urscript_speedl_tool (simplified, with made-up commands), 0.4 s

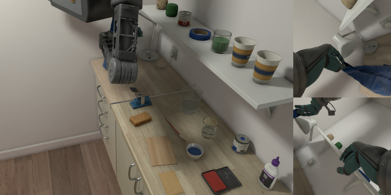R -24 566 1372, 66 61 45, 27 -74 61, 26, tips 15 26 124, 21 67 125, 4 67 125, -12 68 122. L -177 565 1691, -22 92 32, -45 19 -87, 0, tips 17 -47 123, 21 -63 124, 4 -51 125, -13 -53 121. Base. Camera 958, 3 57 82, 100 -6 0

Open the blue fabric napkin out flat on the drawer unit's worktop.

right: speedl(in_tool([0.034, -0.050, 0.069, 0.51, 0.18, -0.09]), a=5)
right: rq_move(187)
right: set_thumb([0.000, 0.000, 0.000])
right: set_index([0.000, 0.000, 0.000])
right: set_middle([0.000, 0.000, 0.000])
right: set_ring([0.000, 0.000, 0.000])
left: speedl(in_tool([0.085, -0.002, -0.055, 0.24, 0.15, 0.11]), a=5)
left: rq_move(255)
left: set_thumb([0.000, 0.000, 0.000])
left: set_index([0.000, 0.000, 0.000])
left: set_middle([0.000, 0.000, 0.000])
left: set_ring([0.000, 0.000, 0.000])
set_base([0.000, 0.000, 0.000])
